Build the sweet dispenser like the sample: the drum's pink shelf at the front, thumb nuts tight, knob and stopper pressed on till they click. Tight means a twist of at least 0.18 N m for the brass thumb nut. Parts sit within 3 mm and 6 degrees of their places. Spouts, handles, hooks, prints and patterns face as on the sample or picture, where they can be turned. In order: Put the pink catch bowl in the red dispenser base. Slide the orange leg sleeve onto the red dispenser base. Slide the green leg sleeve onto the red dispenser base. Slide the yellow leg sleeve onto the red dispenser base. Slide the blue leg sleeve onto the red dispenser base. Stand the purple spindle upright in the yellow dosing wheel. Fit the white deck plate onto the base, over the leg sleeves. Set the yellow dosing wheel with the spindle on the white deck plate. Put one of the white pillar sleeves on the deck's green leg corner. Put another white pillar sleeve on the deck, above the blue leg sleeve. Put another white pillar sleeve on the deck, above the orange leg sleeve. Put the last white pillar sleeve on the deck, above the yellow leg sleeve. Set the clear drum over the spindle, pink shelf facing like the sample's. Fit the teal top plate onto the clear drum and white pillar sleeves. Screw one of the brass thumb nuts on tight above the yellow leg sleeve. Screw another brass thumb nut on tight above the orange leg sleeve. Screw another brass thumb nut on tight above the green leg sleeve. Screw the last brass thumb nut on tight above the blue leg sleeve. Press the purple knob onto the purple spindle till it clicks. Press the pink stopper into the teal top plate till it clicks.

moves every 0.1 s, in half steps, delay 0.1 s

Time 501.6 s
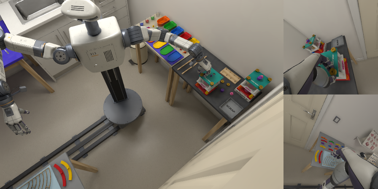C562 R330719328500600500530500405096t515488623i521606624m504606625r487607622l472604602e291662426 L596778437499600501422499563017t516469624i524436626m506439625r490460561l479460555e523743512

L501500498498600500500t500490497l500500498
L500500498498602500500r500499497l500499498
L499500496498606500500
L499500496498606500500
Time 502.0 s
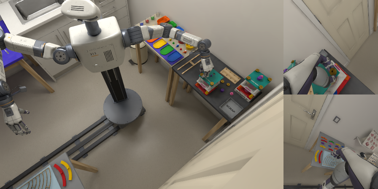C562 R330719328500600500530500405096t515488623i521606624m504606625r487607622l472604602e291662426 L596779437499600501497499600017t515469624i524436626m506439625r490459558l478459552e533736508

L497500497500606500500t500492498r500499498l500499499
L498500499500588500500
L498500500500566500500t500494499i499505499m500502499r500499499l500499499
L498498500500540500500r500498499
